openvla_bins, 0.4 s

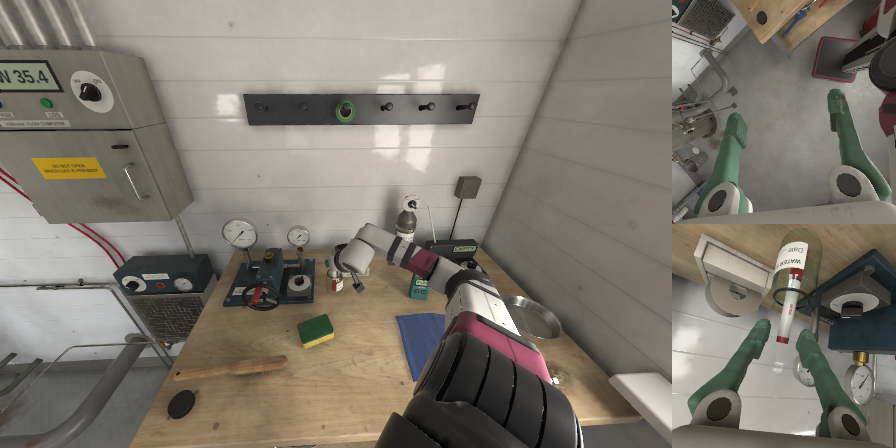R 0 125 729, -23 22 95, -95 16 -27, 34. L -357 193 -86, 0 62 79, 95 25 -20, 100. Head -48 31. Camera 1522, 0 -86 -51

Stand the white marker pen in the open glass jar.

136 107 89 129 128 128 118 128 128 128 128 128 128 255 128 128
